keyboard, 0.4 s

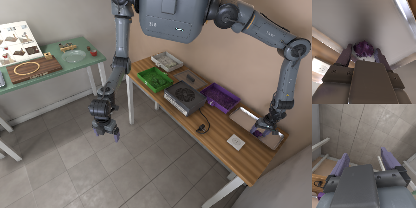R -189 717 441, 0 100 0, -96 0 29, 94. L 736 860 597, 0 100 0, 96 0 -29, 67. Base. Camera 876, 5 73 69, 100 -7 0

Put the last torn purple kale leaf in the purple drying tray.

L> x6
